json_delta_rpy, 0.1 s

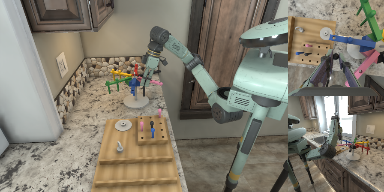R 629 145 227, 22 22 -95, 69 -73 -1, 16. Base. Camera 146 832 654, 49 -70 -52, -82 -57 -2

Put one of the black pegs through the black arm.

{"arm": {"position": {"x": 6.7, "y": -15.7, "z": 15.4}, "grip": 0.10}}
